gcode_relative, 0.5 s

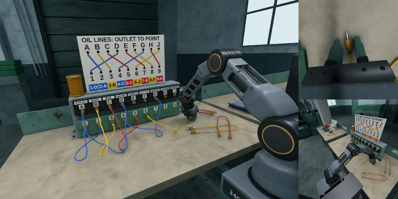R -60 -551 20, -40 -14 -90, -32 95 -1, 29. Base. Camera 550 180 452, -38 -88 -30, -91 41 -5

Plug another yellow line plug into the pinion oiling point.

G91 G1 X0.0 Y0.0 Z0.0 A0.0 B0.0 C0.0 S0.0
